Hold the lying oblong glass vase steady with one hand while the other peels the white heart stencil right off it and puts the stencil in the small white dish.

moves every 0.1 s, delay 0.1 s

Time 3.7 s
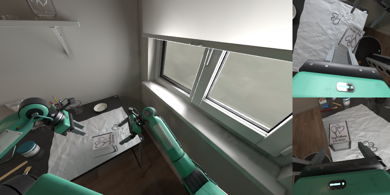C537 R462629334420556476471500596110e557638280 L420610328534591522560497420040e351601249

L501499499500500500500
R501498499500500500500
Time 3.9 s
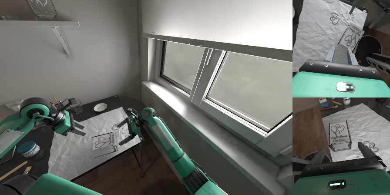C537 R461630334421556476470500596110e557638281 L420610328535591522560496420040e351600250

hold
hold
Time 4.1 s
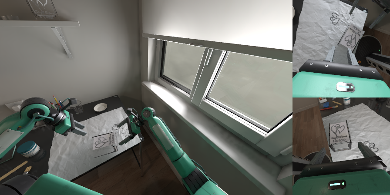C537 R462630334421556476471500596110e557638281 L420610328534591522560496420040e351600250

hold
R501498498 L501497498
hold
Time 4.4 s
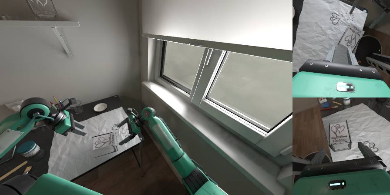C537 R462630334421556476471500596110e557638281 L420610328535591522560496420040e351600250

hold
R501499499
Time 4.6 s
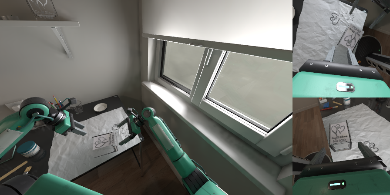C537 R462629334421556476471500596110e557638281 L421610328535591522560496420040e351600250

hold
R500500499 L501500499
R498503497 L503502499
R494506495 L505506500
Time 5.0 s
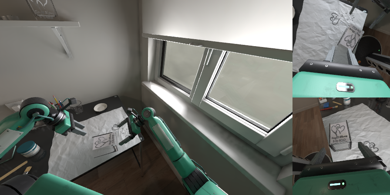C537 R462630334421556476471500596110e557638281 L421610328535591522560496420040e351600250

R489511493 L508512501
R484516491 L510517502
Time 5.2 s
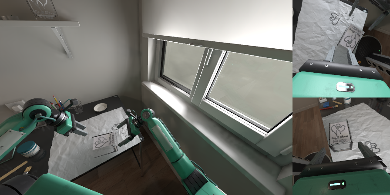C537 R460632333421556476471500596110e556638280 L422612329534591522560496420040e351600250

R480519490e493503495 L513522502
R478518491e499499502 L514524503
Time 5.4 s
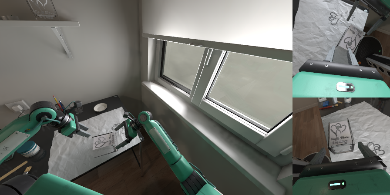C537 R456636331421556476471500596110e554639278 L424617329534591522560496420040e351600251

R479516492e499498503 L513522503
R482513493e498497504 L511518502500501500500
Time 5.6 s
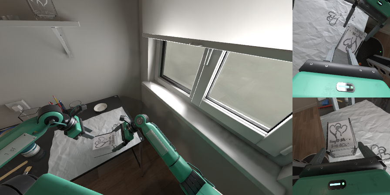C537 R451640329421556476471500596110e554639278 L427622330534591522560496420040e350599251

R487508494e500496504 L508512501
R492505496e501496505 L505507500
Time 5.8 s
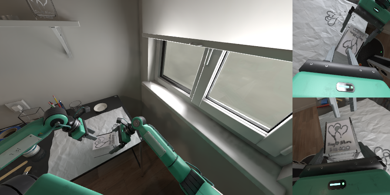C537 R447642328421556476471500596110e554639279 L429626331535591521559496419040e350599252

R497502498e501498503
L501500499
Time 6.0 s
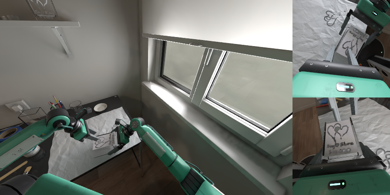C537 R446644327421556476471500596110e554638280 L430627331535591521559496419040e350598253

hold
R501499499500500500460
R501499499500500500460
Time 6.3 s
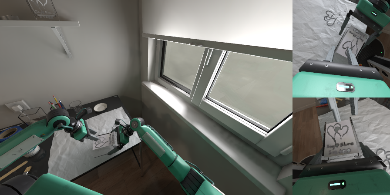C537 R445644327421556476471500596110e554638280 L430627331535591521559496419040e350598253

R501499499500500500460
R501499499500500501460
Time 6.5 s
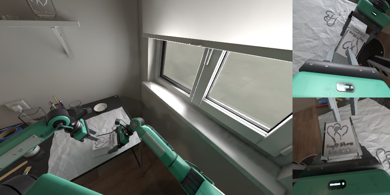C537 R446644327421556476471500596093e554638280 L430627331535591521559496419040e350598253

R501499499500500500490
R500499499500500500490
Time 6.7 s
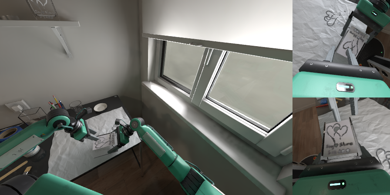C537 R446644327421556476471500596093e554638280 L430627331535591521559496419040e350598253

R500499499500500501490
hold
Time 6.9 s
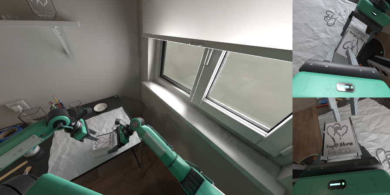C537 R446644327421556476471500596093e554638280 L430627331535591521559496419040e350598253

hold
hold
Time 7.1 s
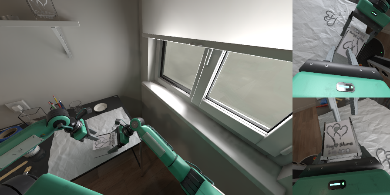C537 R446644327421556476471500596093e554638280 L430627331535591521559496419040e350598253

hold
hold
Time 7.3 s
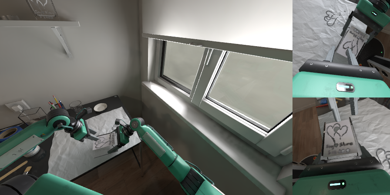C537 R446644327421556476471500596093e554638280 L430627331535591521559496419040e350598253

hold
hold
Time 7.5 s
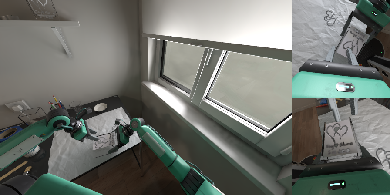C537 R446644327421556476471500596093e554638280 L430627331535591521559496419040e350598253

hold
L501502498
L502505498
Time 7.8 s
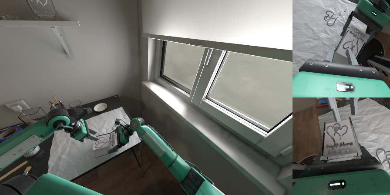C537 R446644327421556476471500596093e554638280 L430627331535591521559496419040e350598253

L502507498
L501507498
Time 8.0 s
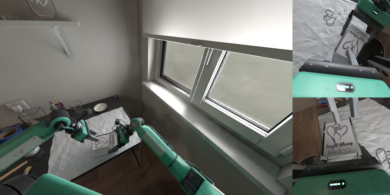C537 R446644327421556476471500596093e554638280 L431629331535591521559496419040e350599253

L500506498
L501504499
